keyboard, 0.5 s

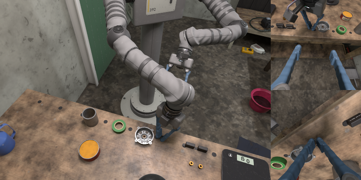R 111 706 338, -14 98 -16, 74 0 -67, 6. L 160 627 520, -33 65 -68, -90 0 43, 90. Camera 727, 0 77 64, 100 0 0

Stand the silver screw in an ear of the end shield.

R> a3 r12 s3 i2 e17 l3
